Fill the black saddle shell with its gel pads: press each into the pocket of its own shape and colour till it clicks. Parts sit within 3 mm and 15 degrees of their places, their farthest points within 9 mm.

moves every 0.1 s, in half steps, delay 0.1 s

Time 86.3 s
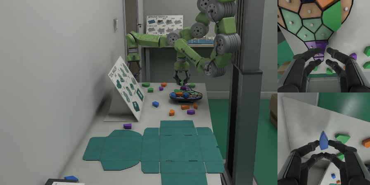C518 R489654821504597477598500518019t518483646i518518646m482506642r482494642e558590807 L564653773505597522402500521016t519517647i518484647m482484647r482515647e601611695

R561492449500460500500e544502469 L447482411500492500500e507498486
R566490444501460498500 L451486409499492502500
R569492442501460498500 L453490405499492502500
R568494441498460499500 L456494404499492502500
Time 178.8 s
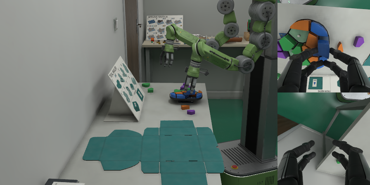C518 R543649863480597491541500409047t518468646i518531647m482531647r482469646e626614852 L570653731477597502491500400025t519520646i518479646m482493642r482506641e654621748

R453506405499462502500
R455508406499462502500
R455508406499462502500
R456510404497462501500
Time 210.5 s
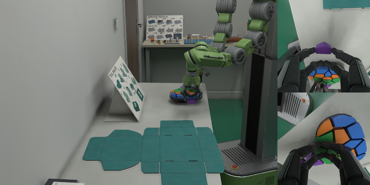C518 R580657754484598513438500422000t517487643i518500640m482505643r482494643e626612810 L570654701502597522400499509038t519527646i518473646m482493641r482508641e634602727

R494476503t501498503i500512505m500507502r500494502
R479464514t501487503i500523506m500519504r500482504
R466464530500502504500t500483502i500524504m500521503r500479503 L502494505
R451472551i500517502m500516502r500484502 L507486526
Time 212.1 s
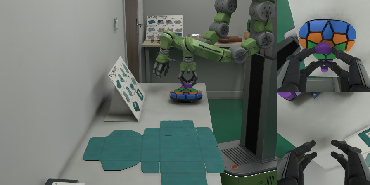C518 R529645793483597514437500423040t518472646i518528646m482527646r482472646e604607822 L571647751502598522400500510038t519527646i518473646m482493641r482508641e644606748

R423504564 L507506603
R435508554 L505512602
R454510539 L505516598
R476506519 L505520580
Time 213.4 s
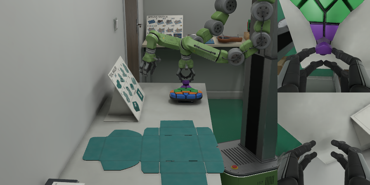C518 R510647808482597514437500423040t518472646i518528646m482527646r482472646e592602826 L573653786502597523400500510038t519527646i518473646m482493641r482508641e645612759

R504498497 L504500497
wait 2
L501498498
hold
L503500499
L503508499499502502500
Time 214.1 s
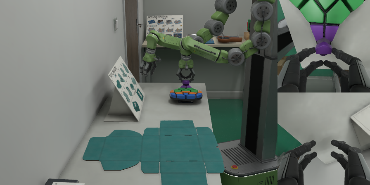C518 R510647808482597514437500423040t518472646i518528646m482527646r482472646e592602826 L573653785502597523400500510038t519527646i518473646m482493641r482508641e645612759

L503518499499504502500
L503520499
L503518499t500488497i500516496
L501516498t500496499i500506499
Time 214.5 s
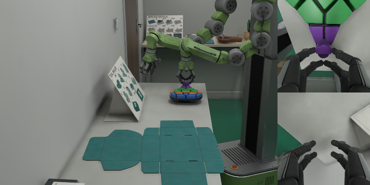C518 R510647808482597514437500423040t518472646i518528646m482527646r482472646e592602826 L573656785502597522401500512038t519527646i518473646m482493641r482508641e646613758

L500512500t500501500i500499500m500499500r500501500
L502506501t500501500i500499500m500498500r500502500
Lt500502500i500499500m500497500r500503500
Lt500502500i500498500
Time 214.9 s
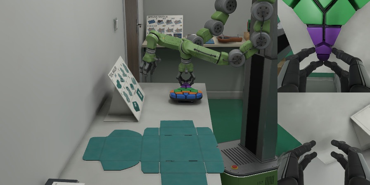C518 R510647808482597514437500423040t518472646i518528646m482527646r482472646e592602826 L573659785502597522401500512042t519528647i518470647m482492641r482508641e646614758

L503496499t500506500i500495500m500491502r500509502
L503484499t500505500i500495500m500483504r500517504
L503472499t500496500i500504500m500494505r500506505
L502476501t500488500i500511500m500500504r500499504
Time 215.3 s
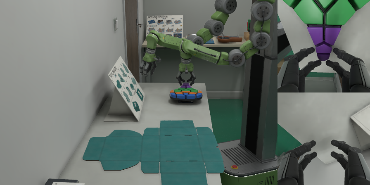C518 R510647808482597514437500423040t518472646i518528646m482527646r482472646e592602826 L573658785502597522401499512050t519533647i518467647m482483643r482517643e646614758

L502488501t500488500i500512500m500508502r500492502
L503496499t500488500i500512500m500504500r500496500
Li500509500
L502500496t500496499i500506498m500507498r500493498
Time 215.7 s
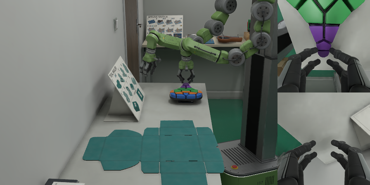C518 R510647808482597514437500423040t518472646i518528646m482527646r482472646e592602826 L573655785502597522401499512026t519520647i518478647m482484647r482515647e646613758

L502502496t500498500i500502500m500502500r500498500
Lt500499500i500501500m500501500r500499500
L501500498t500494498i500508498m500505498r500495498
L501500498t500498500i500501500m500500501r500500501
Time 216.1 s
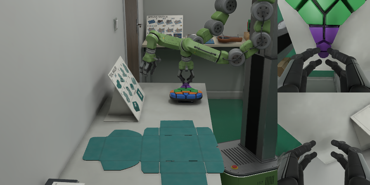C518 R510647808482597514437500423040t518472646i518528646m482527646r482472646e592602826 L573655785502597522401500512016t519515647i518483646m482487646r482512646e646613758

L504502497t500498500i500502500m500502500r500498500
L503508499t500495498i500508497m500508497r500492497
L503516499t500499500i500501500m500501500r500499500
L504522500t500502501i500499501m500496501r500504501
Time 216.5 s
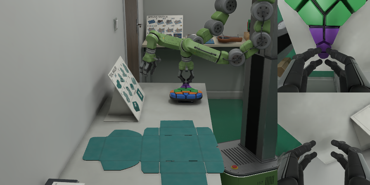C518 R510647808482597514437500423040t518472646i518528646m482527646r482472646e592602826 L573656784502597522401499512007t519511646i518488645m482491645r482509645e646613758

L508530497
L510534498t500505503i500495503m500496501
L510538498i500494504
Lt500505503i500495503m500501500r500499500
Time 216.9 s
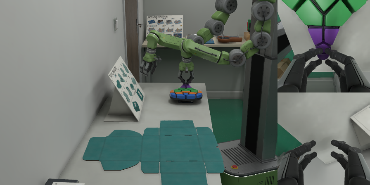C518 R511647808482597514437500423040t518472646i518528646m482527646r482472646e592601826 L573657784500598522401497512003t518509644i518491644m482488646r482512646e646614758

Lt500499500i500503500m500508497r500492497
Lt500495498i500509497m500515494r500485494
Lt500493497i500513495m500516492r500484492
L513530498504500493500m500512494r500488494
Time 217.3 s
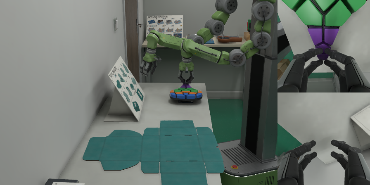C518 R511647808482597514437500423040t518472646i518528646m482527646r482472646e592601826 L572657784499598521401497511000t518508643i518492643m482493644r482507644e646614758

L515502497t500503502i500500501m500502498r500498498
L515474497t501517504i500483504m500484502r500516502
L510464498t501526504i500471505m500472503r500528503
L504462500t500524503i500472504m500473503r500527503
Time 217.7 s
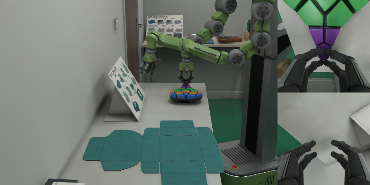C518 R510648808482597514437500423040t518472646i518528646m482527646r482472646e592602826 L573656784502598521401500512004t518512644i518492643m482492644r482508644e646613758

L504464500i500482501
L502458501m500492500
L502456501r500503500
L502458501
